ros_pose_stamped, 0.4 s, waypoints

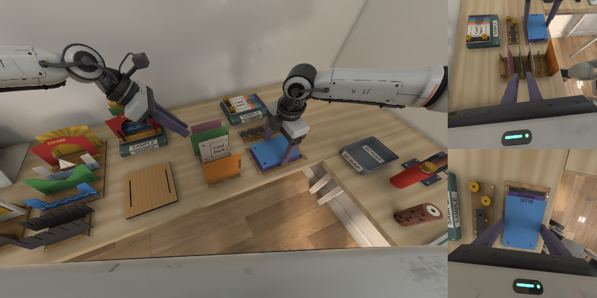R 475 -200 41, 2 -5 -100, -94 -33 0, 100. L 490 106 136, 7 -58 -81, -94 -31 14, 22. Base. Head -2 54. Camera 143 -3 503, 59 -2 -81, -4 -100 0
right_pose: {position: {x: 0.4747, y: -0.1996, z: 0.0410}, orientation: {x: 0.814, y: -0.580, z: 0.021, w: 0.015}}
right_gripper: {position: 0.0996}
left_pose: {position: {x: 0.4903, y: 0.1056, z: 0.1362}, orientation: {x: 0.784, y: -0.539, z: 0.204, w: 0.229}}
left_gripper: {position: 0.0222}
base: {forward: 0.0000, left: 0.0000, turn_left: 0.000}
head: {pan: -0.042, tilt: 0.939}

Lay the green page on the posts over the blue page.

right_pose: {position: {x: 0.4752, y: -0.1996, z: 0.0314}, orientation: {x: 0.814, y: -0.580, z: 0.021, w: 0.015}}
right_gripper: {position: 0.0965}
left_pose: {position: {x: 0.4919, y: 0.0926, z: 0.1182}, orientation: {x: 0.784, y: -0.539, z: 0.204, w: 0.229}}
base: {forward: -0.0001, left: 0.0000, turn_left: 0.000}
